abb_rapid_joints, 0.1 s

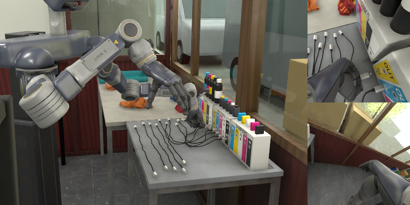R joints 48 96 -56 97 72 -97 43, 520 -211 395, 0 0 -100, 100 0 0, 96, tips 15 -12 123, 21 106 124, 4 106 125, -13 107 122, -28 104 102. L joints 74 57 -70 57 37 -73 118, 480 616 34, 55 -14 -82, 52 -71 47, 0, tips 16 -37 106, 19 -52 108, 7 -46 61, -10 -43 55, -22 -43 50. Torso joints 607. Base. Camera 796 -1157 692, -31 91 -28, 95 32 0
T_ROB_R: MoveAbsJ [47.9,95.6,-56.3,96.6,71.7,-97.4,43.2], vmax, fine, tool0;
T_ROB_R: g_MoveTo 96.0;
T_ROB_R: Set_thumb [14.9,-12.0,123.1];
T_ROB_R: Set_index [21.1,105.6,124.2];
T_ROB_R: Set_middle [3.9,106.3,125.3];
T_ROB_R: Set_ring [-12.6,106.7,121.6];
T_ROB_R: Set_little [-28.1,104.4,102.2];
T_ROB_L: MoveAbsJ [74.3,57.1,-70.0,57.0,37.3,-73.0,118.2], vmax, fine, tool0;
T_ROB_L: g_MoveTo 0.0;
T_ROB_L: Set_thumb [16.5,-37.4,106.2];
T_ROB_L: Set_index [19.1,-51.9,107.8];
T_ROB_L: Set_middle [6.8,-45.6,61.5];
T_ROB_L: Set_ring [-10.4,-43.3,54.8];
T_ROB_L: Set_little [-22.3,-42.8,49.9];
Set_torso [607.1];
Set_base [0.0,0.0,0.0];

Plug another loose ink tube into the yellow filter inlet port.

T_ROB_L: MoveAbsJ [74.2,57.1,-70.0,56.9,37.2,-73.0,118.3], vmax, fine, tool0;
T_ROB_L: g_MoveTo 0.2;
T_ROB_L: Set_thumb [19.5,-50.7,98.8];
T_ROB_L: Set_index [22.2,-40.8,100.3];
T_ROB_L: Set_middle [6.8,-45.6,62.0];
T_ROB_L: Set_ring [-10.3,-43.2,54.9];
T_ROB_L: Set_little [-22.2,-41.7,50.0];
Set_base [0.1,0.0,0.0];
